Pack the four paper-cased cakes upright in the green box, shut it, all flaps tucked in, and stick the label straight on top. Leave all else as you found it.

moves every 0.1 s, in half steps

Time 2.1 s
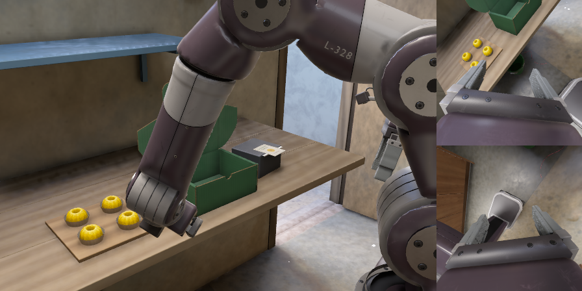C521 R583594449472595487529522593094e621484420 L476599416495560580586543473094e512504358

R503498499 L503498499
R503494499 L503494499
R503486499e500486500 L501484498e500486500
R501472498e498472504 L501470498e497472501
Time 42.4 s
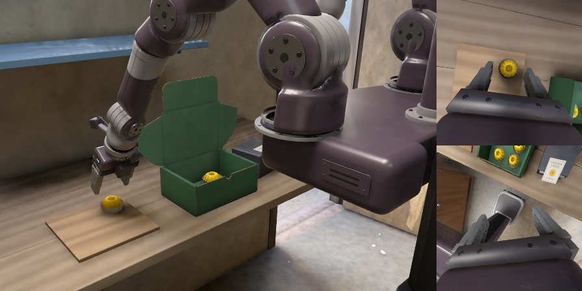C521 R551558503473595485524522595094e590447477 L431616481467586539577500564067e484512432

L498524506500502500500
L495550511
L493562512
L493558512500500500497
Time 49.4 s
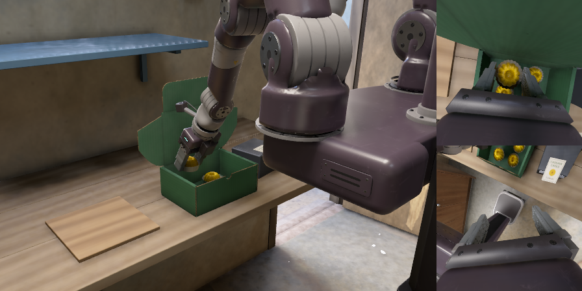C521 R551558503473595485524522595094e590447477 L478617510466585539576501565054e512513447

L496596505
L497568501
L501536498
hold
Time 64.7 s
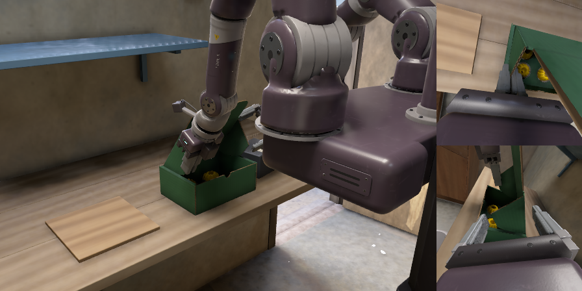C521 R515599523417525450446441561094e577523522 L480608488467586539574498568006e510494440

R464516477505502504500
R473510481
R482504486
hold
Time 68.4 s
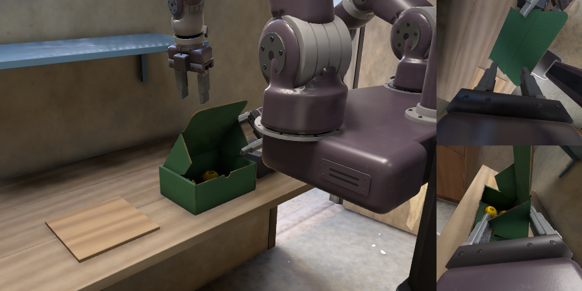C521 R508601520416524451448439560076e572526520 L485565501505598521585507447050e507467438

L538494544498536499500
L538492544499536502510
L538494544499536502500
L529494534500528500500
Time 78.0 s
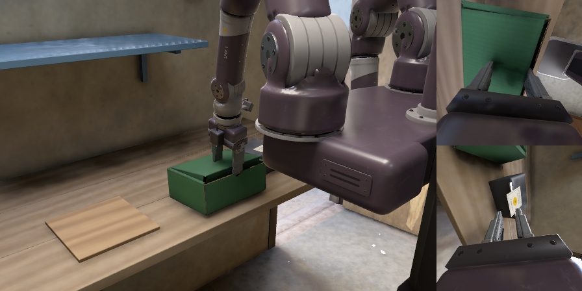C521 R552614533432547556464412530028e591518505 L505611502503597522567515427067e512494457

L502498496485500485500
L502502494
hold
hold
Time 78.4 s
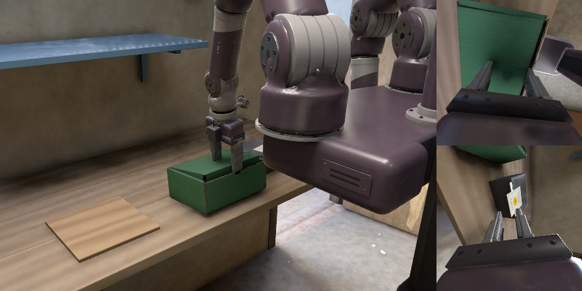C521 R552614533432547556464412530028e591518505 L505611502507598517567508426068e510493459

R499498497 L502504494496500494507
hold
L502508494498500495500
L502514494500498494500
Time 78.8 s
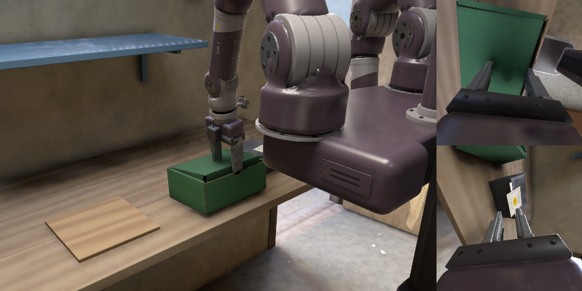C521 R552614533432547556464412530028e590518505 L505611501507598517567508426068e510494459

L502518496500498494500
L502518496499500491500
L501514498489500485500
L499512497479500478500
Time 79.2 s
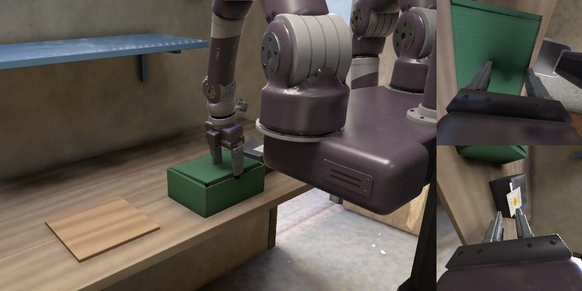C521 R552614533432547556464412530028e590518505 L505613501510598518568506427069e509496459

L498510499474500474500
L498506499476500475510
L499506497486500486500
L501512498494500493491
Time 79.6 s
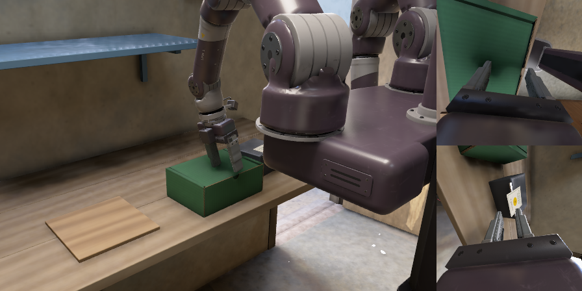C521 R552614533432547556464412530028e590518505 L505613501525597501567484428074e504501463

hold
hold
hold
hold
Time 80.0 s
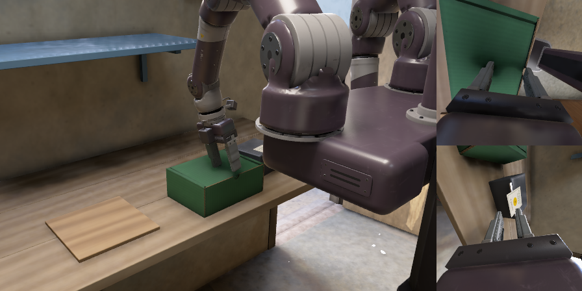C521 R552614533432547556464412530028e590518505 L505613502525597501567483428064e504501463

R484506508511500511500 L506474491
R466512519519498523500 L504438491500500496483
R461510521516498519500 L483436506507498494500
R464504520511500511500e466536525 L464456514515498491470e487484490
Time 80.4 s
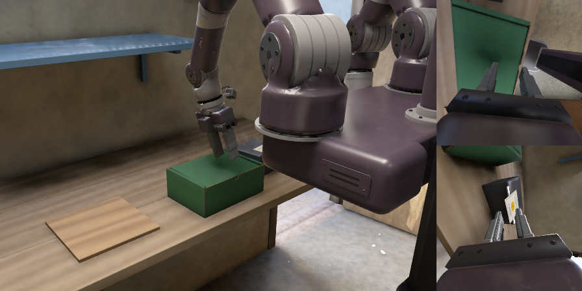C521 R547616536428536559473407523028e588528505 L505605501527596502567483428047e504494460

R475500514 L452472517521500491500
R487500505501500503472 L446480517525500493476
L446482517528498496500
R501498498 L450484516526498500500
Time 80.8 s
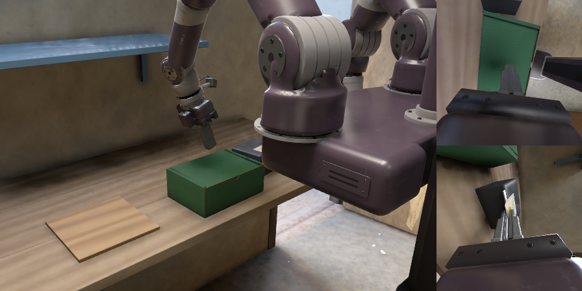C521 R542617539426531560476405520000e584530509 L493599506533592520567492426000e496493455

L470488509515500500500
L490494503
Le505506493
L501500498
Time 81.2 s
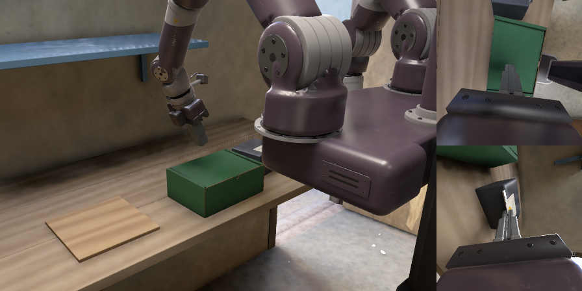C521 R542617539426531560476405520000e584530509 L489598508533591526567497426000e494493453

hold
hold
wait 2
L503500497
hold
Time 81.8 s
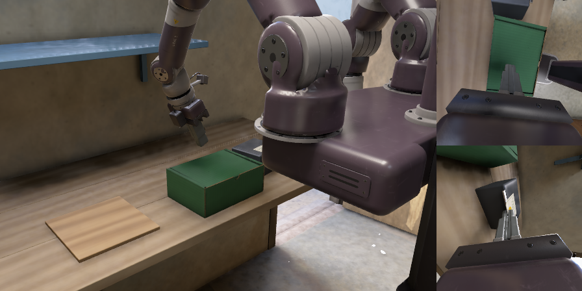C521 R542617539426531560476405520000e584530509 L489598507533591525567497426000e494494453

hold
L501498498
hold
R503494499
R503474497
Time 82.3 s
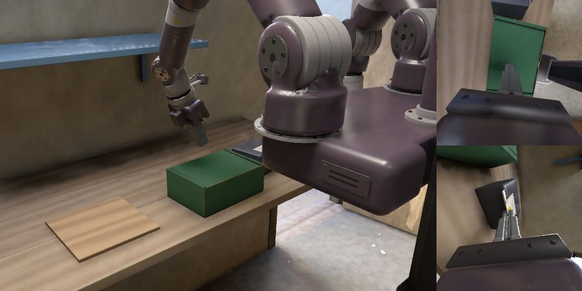C521 R542616539426531560476405520000e584530509 L489598507533591525567497426000e494494453

R505450493e496452505 Le500502500
R494434483
R477432471501502498500
R455456456501504498500
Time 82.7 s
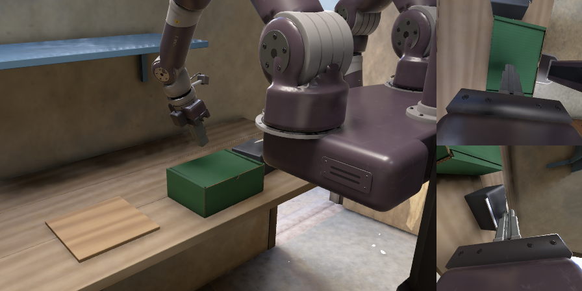C521 R539603535428532561475405521000e581517507 L489598507533591525567497426000e494494453

R435482443500506500500
R426496437500506500500
R429498436500506500500
R431500435500508500500
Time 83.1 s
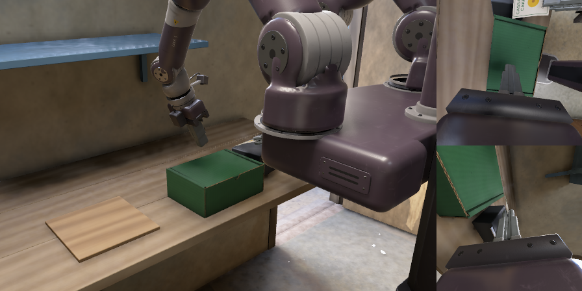C521 R524602522431533564476405522000e560515491 L489598507533591525567497426000e494494453

R432500433500508500500
R433502432499506497500
R434502434499506497500
R431502435498506499500
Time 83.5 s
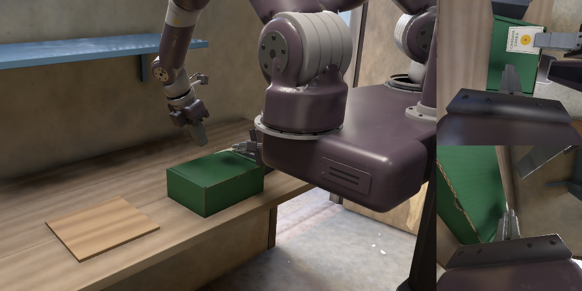C521 R508603507435534568477406524000e548515470 L489598507533591525567497426000e494494453

R437500438498506499500
R463500459
hold
hold
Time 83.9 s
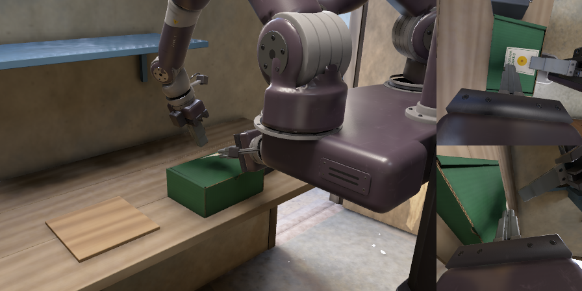C521 R501603500436534569477406525000e544515460 L489598507533591526567497426000e494494453

hold
hold
hold
R504496500
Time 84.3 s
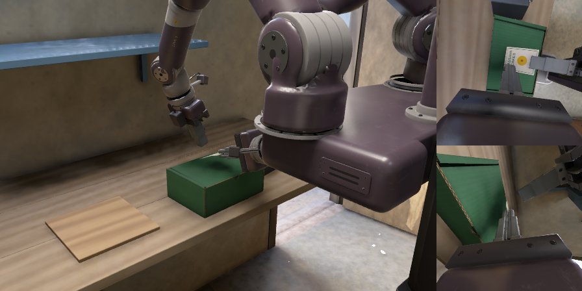C521 R501603500436534569477406525000e544514460 L489598507533591526567497426000e494494453

hold
hold
hold
R499518502500498500500 L514514514
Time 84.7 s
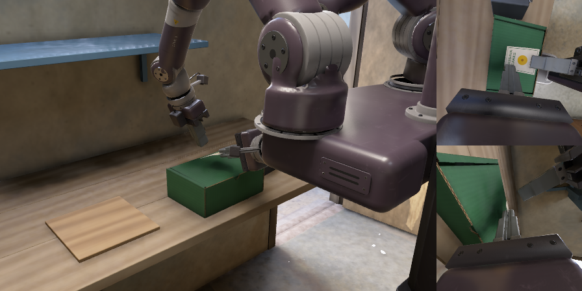C521 R501603500436534569477406525000e544514460 L489598508533591526567497426000e494494453

R496536505 L527532530
R497536503500498500500 L529540534502498501500
R500524500 L525540530
R503510499 L517540518
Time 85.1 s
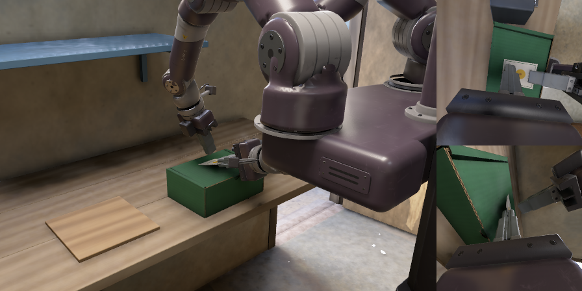C521 R501610501435534568476406525000e543521461 L494608514533591526567497426000e497501458

L509540506
L504528502
R501498498 L502516501
L501508498
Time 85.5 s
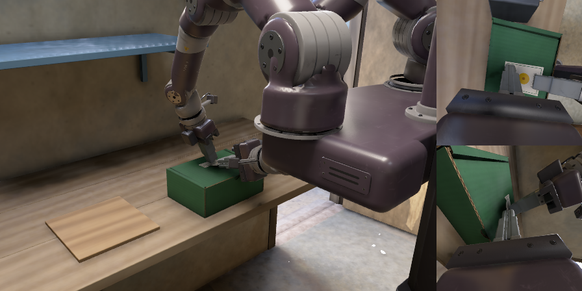C521 R501610501435534568476406525000e543522461 L495613515533591526567497426000e496507460

L501508498
hold
hold
R501492498500500500514
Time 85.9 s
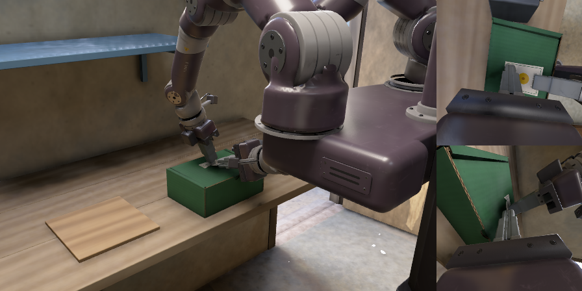C521 R501610501435535568476406525000e543522462 L495613515533591527567497426000e496507460

R503488497
R515488485
R532488474500500500517
R553474491497500497500
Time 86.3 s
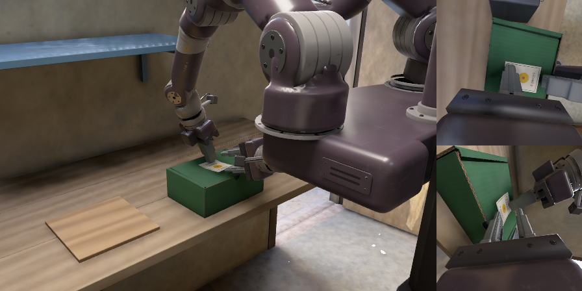C521 R505608498435535568476406526031e544519459 L495613515533591527567498426000e496508460

R571460516493502491520 L503504497
R580452537489502489500 L507492492497500501500
R581450550489502489521 L515480485497500501512
R581454561491502490500 L526478474
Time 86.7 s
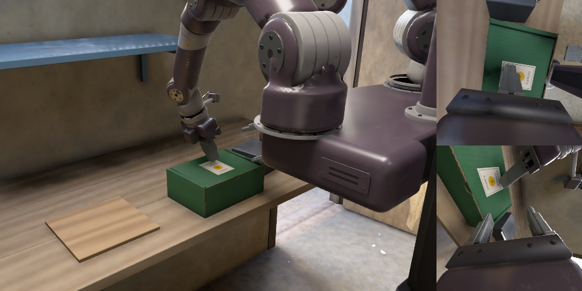C521 R522598507439546565469411533072e551504468 L497611513532591526567497426011e497505459

R580460569490502492522 L534488464500500500516
R578464573490502492500 L530504469
R569468569492502493500 L520516478
R541480543 L509516489
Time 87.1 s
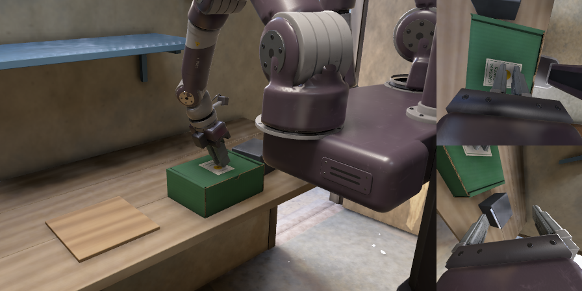C521 R537590522442553562464415539094e566492487 L502613507532591526567497426016e500502457

R514490514 L502510494
L499508497
L499508497
hold
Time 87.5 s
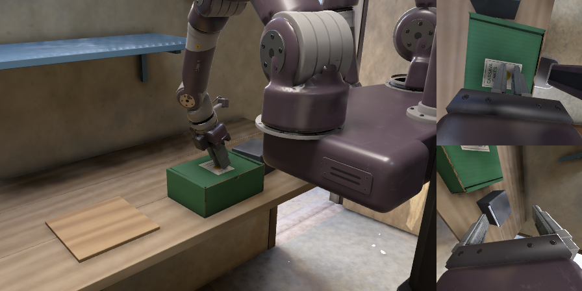C521 R538590522442553562464415539094e568490489 L502613507533591526567497426015e500503457

hold
hold
hold
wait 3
R496500498
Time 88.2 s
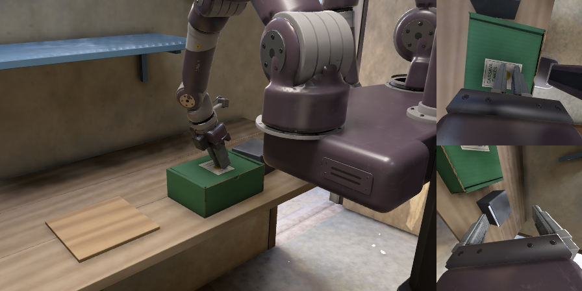C521 R538590522442553562464415539094e568490489 L502613507532591526567497426015e500503457

hold
hold
hold
L496470490500500500510
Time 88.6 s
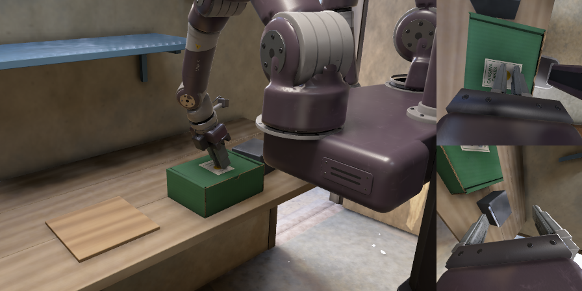C521 R537590522442553562464415539094e568491489 L502613507532591526567497426015e500503457

L489436478500500500533
L478430459
L469442438498500499524
L461450430
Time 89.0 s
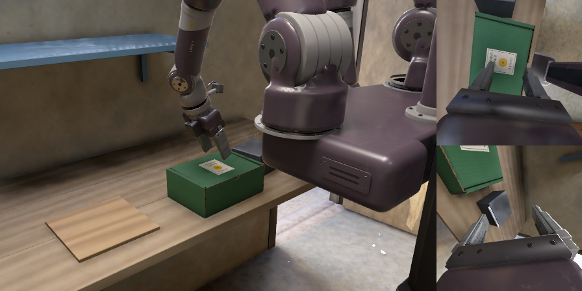C521 R537590522442553562464415539094e568491489 L497601499532591527568498426071e498491450

L460452430500500500523
L460452428
L463456433
L477472456
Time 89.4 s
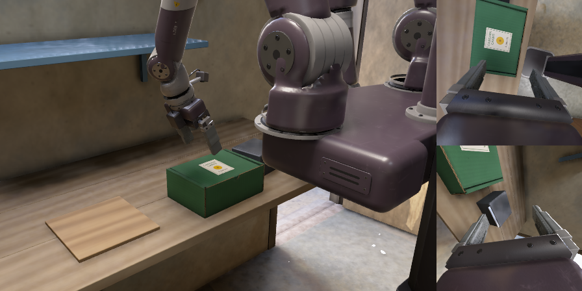C521 R537590522442553562464415539094e568491489 L488591485532591527568498426094e494481439

hold
hold
hold
hold
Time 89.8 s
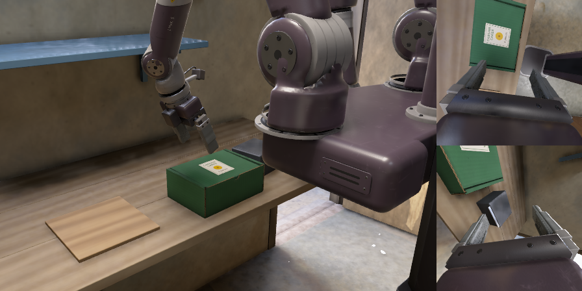C521 R537590522443553562464415539094e568491489 L487590483532591527568498426094e494480438

hold
hold
hold
hold
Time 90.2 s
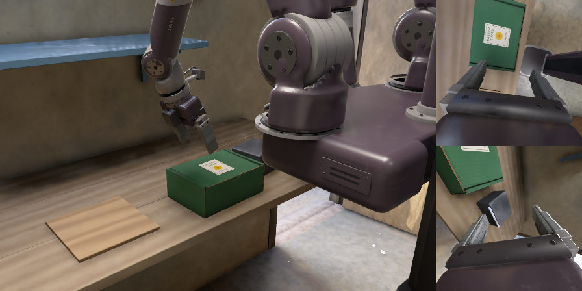C521 R537590522443553562464415539094e568491489 L487590483532591526568497426094e494480438

hold
hold
hold
hold
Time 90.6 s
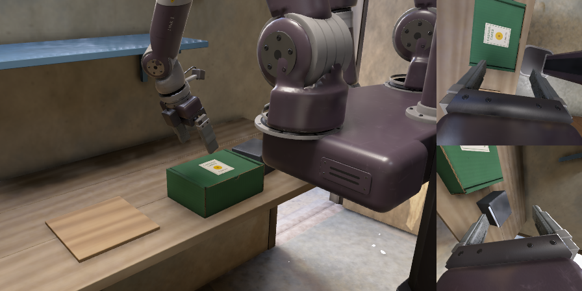C521 R537590522443553562464415539094e568491489 L487590483532591526568497426094e494480438

hold
hold
hold
hold
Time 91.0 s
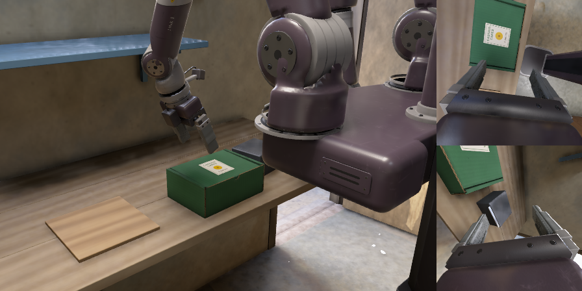C521 R537590522443553562464415539094e568491489 L487590483532591526568497426094e494480437

done
